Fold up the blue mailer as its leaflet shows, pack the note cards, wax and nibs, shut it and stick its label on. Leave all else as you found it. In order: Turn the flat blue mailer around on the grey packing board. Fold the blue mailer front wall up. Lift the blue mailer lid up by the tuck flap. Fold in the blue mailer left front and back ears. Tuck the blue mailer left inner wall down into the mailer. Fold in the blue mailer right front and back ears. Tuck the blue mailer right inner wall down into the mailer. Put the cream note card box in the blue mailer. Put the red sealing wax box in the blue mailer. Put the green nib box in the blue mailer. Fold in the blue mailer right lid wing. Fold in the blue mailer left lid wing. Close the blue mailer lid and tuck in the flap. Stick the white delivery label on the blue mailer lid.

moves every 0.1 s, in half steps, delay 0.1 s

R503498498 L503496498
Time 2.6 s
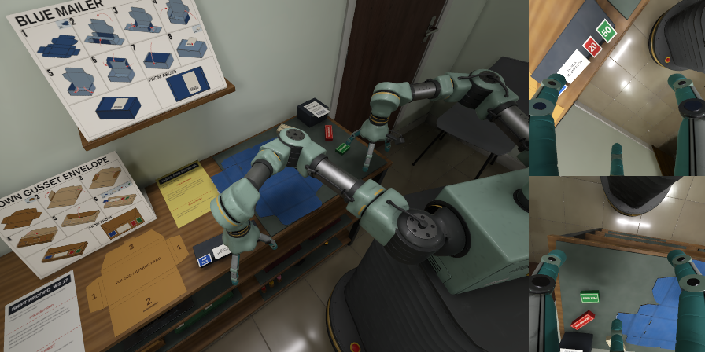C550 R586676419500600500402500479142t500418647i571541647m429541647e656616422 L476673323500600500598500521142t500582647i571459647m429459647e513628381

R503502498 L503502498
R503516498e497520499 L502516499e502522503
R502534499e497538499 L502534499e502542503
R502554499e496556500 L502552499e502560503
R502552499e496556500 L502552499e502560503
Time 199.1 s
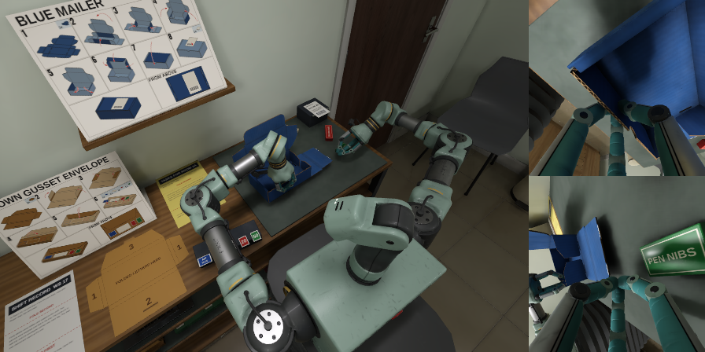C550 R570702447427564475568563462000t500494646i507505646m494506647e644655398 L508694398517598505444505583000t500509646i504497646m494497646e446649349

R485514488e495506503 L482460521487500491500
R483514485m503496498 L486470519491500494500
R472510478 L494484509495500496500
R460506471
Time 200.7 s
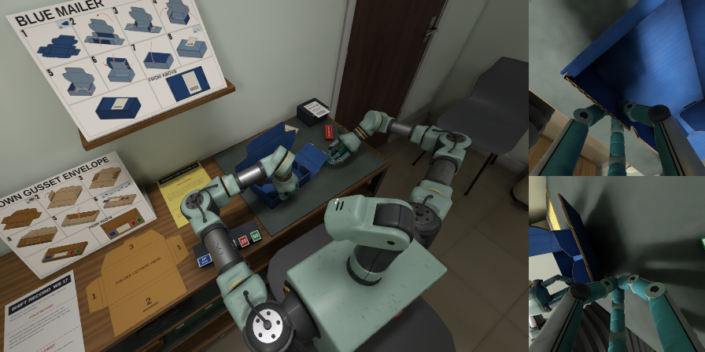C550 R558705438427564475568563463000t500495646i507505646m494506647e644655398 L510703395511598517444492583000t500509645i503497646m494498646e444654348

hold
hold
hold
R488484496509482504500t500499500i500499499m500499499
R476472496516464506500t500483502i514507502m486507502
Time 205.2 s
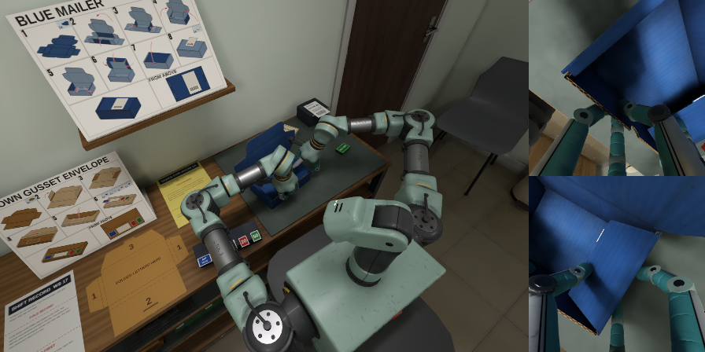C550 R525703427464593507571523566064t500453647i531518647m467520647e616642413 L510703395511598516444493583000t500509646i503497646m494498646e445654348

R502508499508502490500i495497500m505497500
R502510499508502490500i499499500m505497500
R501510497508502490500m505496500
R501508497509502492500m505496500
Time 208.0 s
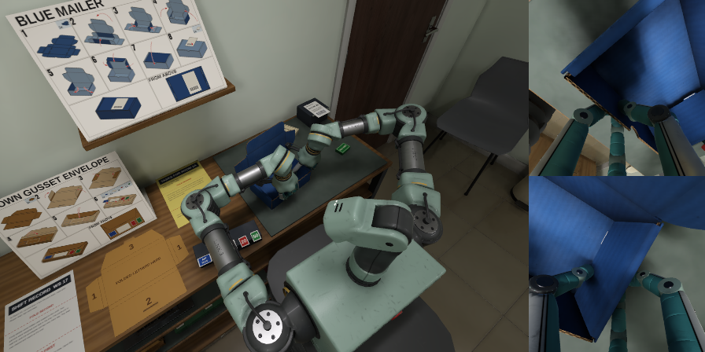C550 R527706428479596521575502566031t500457646i518510644m496506646e609638414 L510703395511598516444492583000t500509645i503497646m494498646e445654348

Rt500505499i498499500m506492496
hold
hold
hold
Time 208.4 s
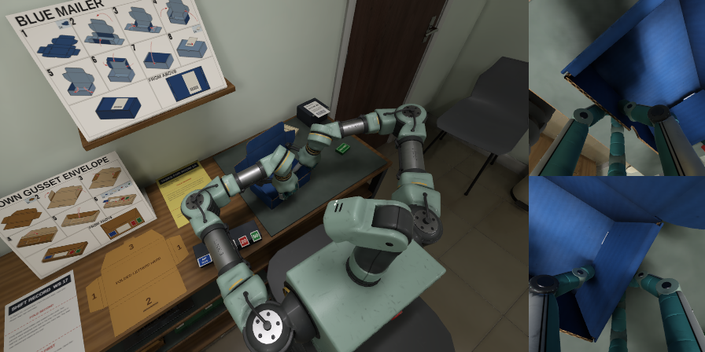C550 R527706428479596521575502566029t500458646i516509644m497506646e609638415 L510703395511598516444492583000t500509645i503497646m494498646e445654348

hold
hold
Rt500505500m507492496
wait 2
Rt500505500i499499500
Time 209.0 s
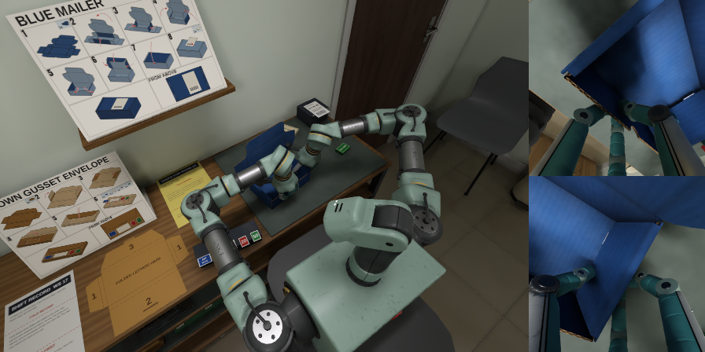C550 R527706428479596521575502566027t500459646i516509644m498506647e609638415 L510703395511598516444492583000t500509645i503497646m494498646e445654348

hold
Rt500506499i498499500m507491496
hold
hold
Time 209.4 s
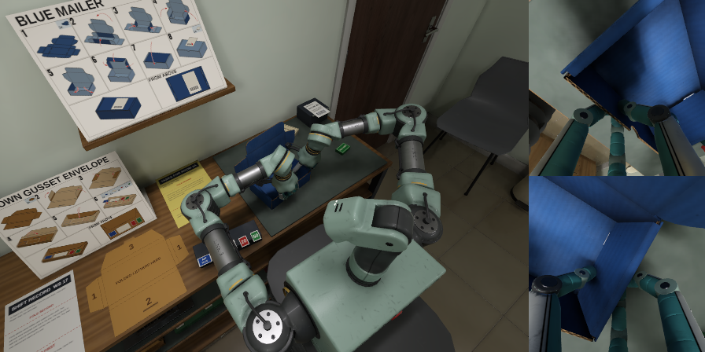C550 R527706428479596521575502566025t500461647i515508644m499506647e609638415 L510703395511598516444492583000t500509645i503497646m494498646e445654348

Rt500506499i498499500m508491495
hold
hold
Rt500505499i498499499m508491494
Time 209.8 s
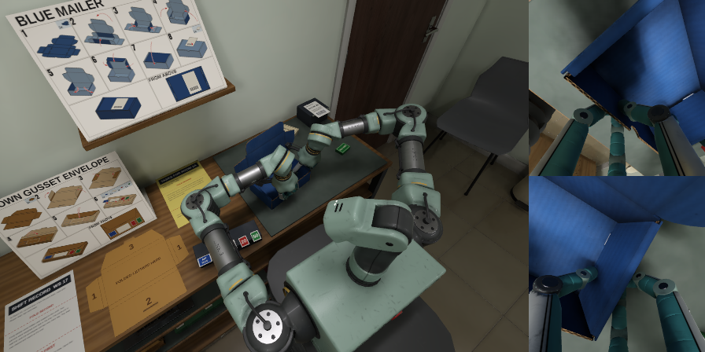C550 R527706428479596521575502566023t500463646i514508644m500505647e609638414 L510703395511598516444492583000t500509646i503497646m494498646e445654348

hold
hold
hold
R496498498498500501500
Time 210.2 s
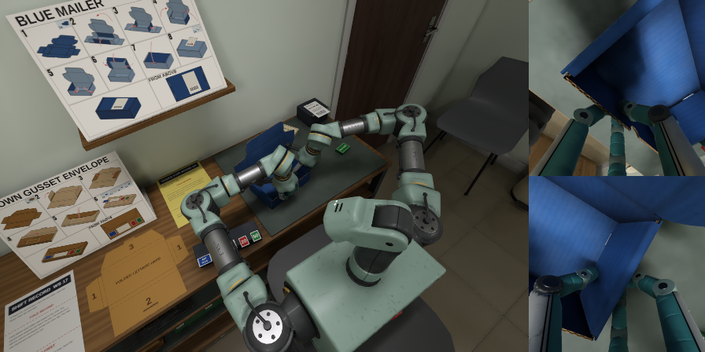C550 R527706428479596521575502566022t500464646i513507644m500505647e609638414 L510703395511598516444492583000t500509645i503497646m494498646e445654348

R496500498
R499500498496500505500
R499498498496498505500
R499498498495498508500
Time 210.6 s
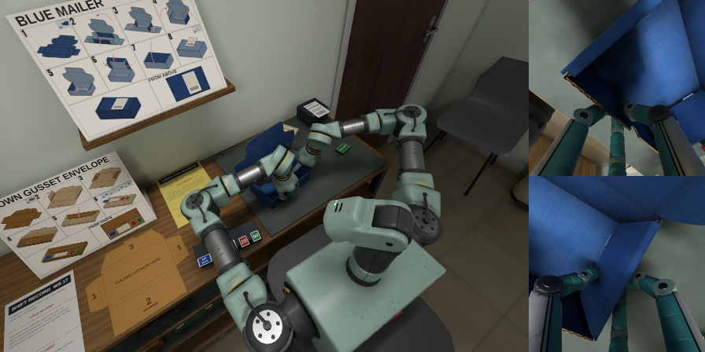C550 R527706428478596519575504565022t500464646i513507644m501505647e609638414 L510703395511598516444492583000t500509646i503497646m494498646e445654348

R499498498496498505500
R499498498495498508500
R499496498494498506500t500505499i497499499
R497496499494498506500
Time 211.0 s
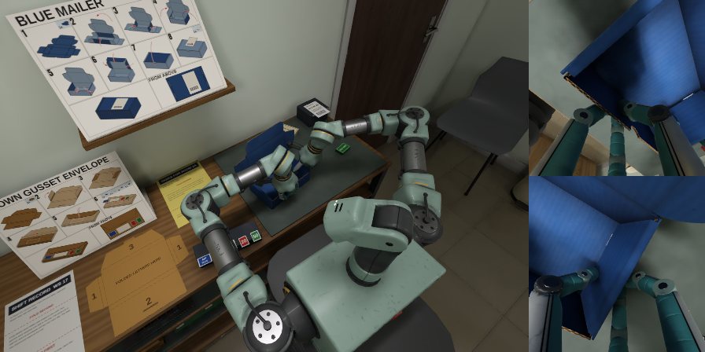C550 R528706428474595516574509566021t500464646i514507644m501505647e612640414 L510703395511598516444492583000t500509645i503497646m494498646e445654348

R497496499494500506500t500506499i496498499m508491494
R497498499497500507500i495498498m509490493
R499498498495500508500t500507498i494497497m510489492
R498496497495498508500t500508498i493497497m511489492
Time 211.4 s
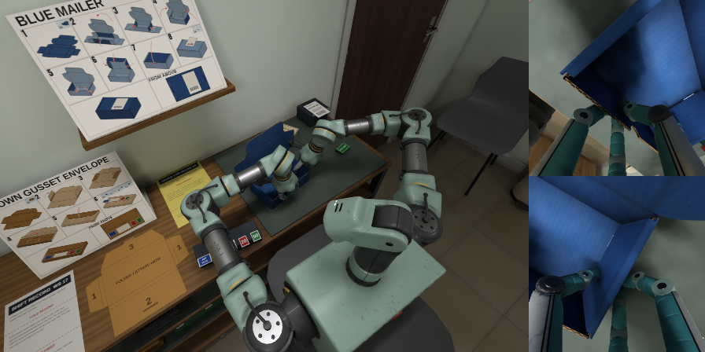C550 R527706429471595513574514566019t500466646i513506644m501504647e614641414 L510703395511598516444492583000t500509645i503497646m494498646e445654348

R498496497494498506500t500508498i492496497m512489491
R498496497494498506500t500508498i490496496m513488490
R498498497494498506500t500509498i489495495m514488489
R498498497495498508500t500510497i488495494m515487488
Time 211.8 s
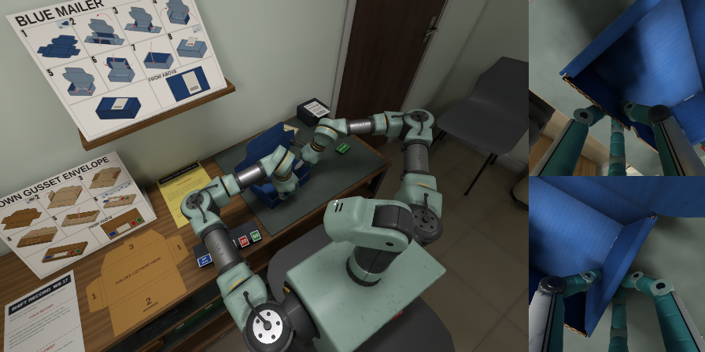C550 R528706429467594510573518566016t500469646i512505644m501504647e616643413 L510703395511598516444492583000t500509645i503497646m494498646e445654348

Rt500510497i487494493m515487487
R498496497498500504500t500511496i485494492m516486486
Rt500512496i484493492m517485485
Rt500513495i484493491m518485484
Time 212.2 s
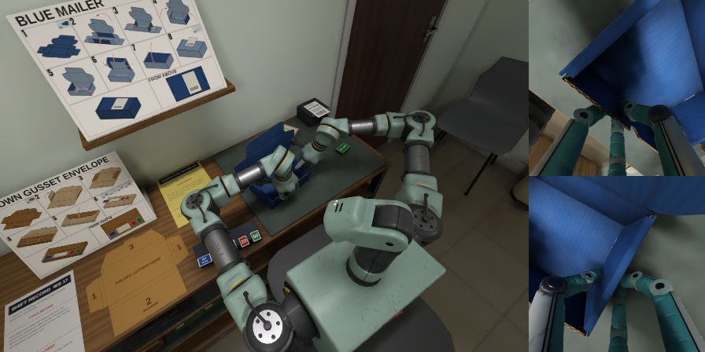C550 R528706429465593508572522566015t500470646i512504644m501504647e617644413 L510703395510598516444492583000t500509645i503497646m494498646e445654348

R498496497498498501500t500514495i483493490m519484483
Rt500515494i482492489m520484481
Rt500515494i481492488m521483480
Rt500516494i480491488m522483480
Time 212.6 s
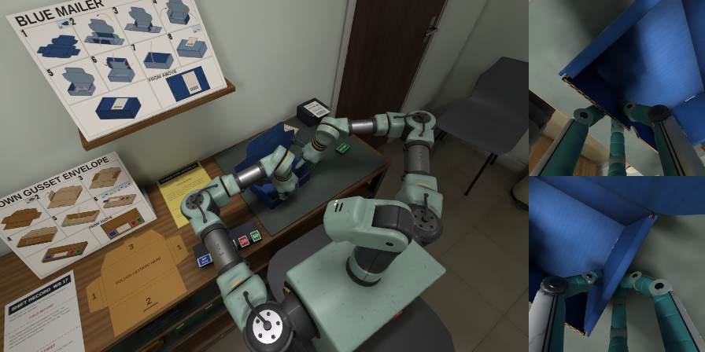C550 R528706429465593507572522566014t500471645i511504644m501504647e617644413 L510703395511598516444492583000t500509645i503497646m494498646e445654348

Rt500516493i479491486m523482478
R497498495499500503500t500517493i478490486m524482477
R498500497498500504500t500518492i478490485m525481476
R498500497496498505500t500519492i477489484m525481475
R498500497494498506500i476489483m526480474
Rt500520491i475488482m527480472
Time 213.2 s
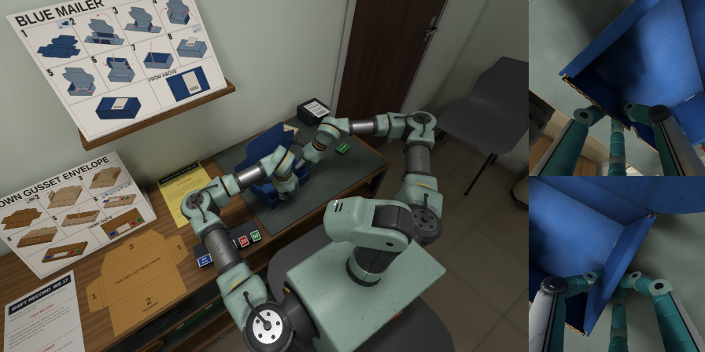C550 R528706429463593506571524566014t500471645i511504644m502504647e618644412 L510703395510598516444492583000t500509645i503497646m494498646e445654348

R498500497496498505500t500521490i474488481
R498500497496498505500t500522490m528479470
R498500497494498506500t500523489i473487479m529479469
R498500497495498508500t500524489i472487479m530478468
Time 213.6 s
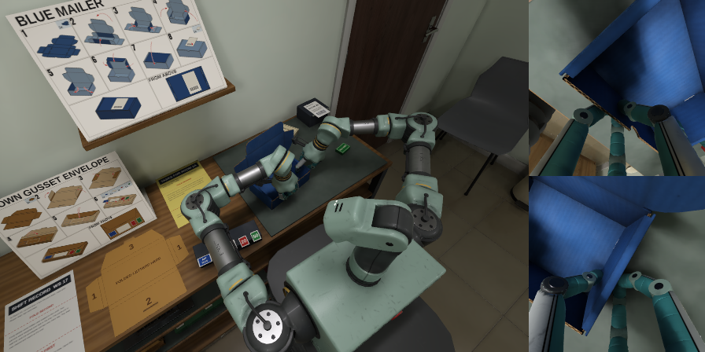C550 R528706429461592504571527566014t500471645i511503644m502504647e619645412 L510703395511598516444492583000t500509645i503497646m494498646e445654348

R498500497495498508500i471486478m530478467
R498500497495498508500t500525488i471486477m531478466
Rt500526487i470486475m532477464
R497500495496498505500t500527487i469486475m532477463
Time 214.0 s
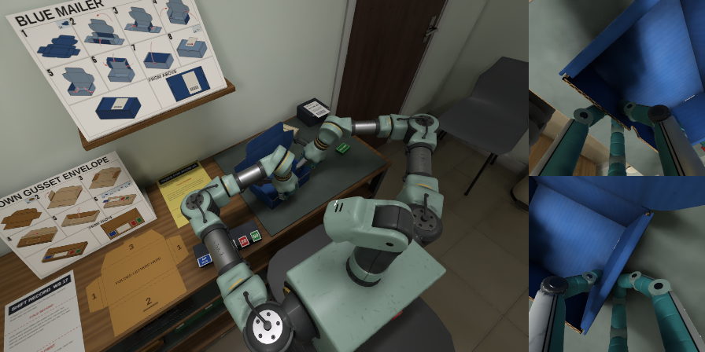C550 R528706429458591502570530565013t500471646i511503644m502503646e620646412 L510703395511598516444492583000t500509645i503497646m494498646e445654348

Rt500528486i469485474m533477462
Ri468485473m533476461
Rt500529485i468485472m533476460
hold
hold
